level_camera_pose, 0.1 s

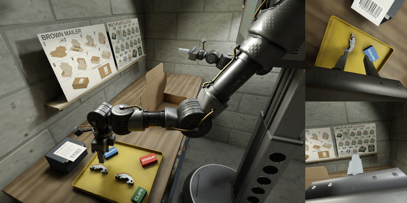R 178 255 1068, -88 -11 46, 48 -13 87, 0. L -215 525 444, -15 99 1, 9 0 100, 47. Base. Camera 604, -1 52 85, 100 3 0
R545564517412489546548487587000 L446631361485599501509500600047 B500500500

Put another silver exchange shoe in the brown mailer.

R545564517412489547548487587000 L442632356486599501506500600047
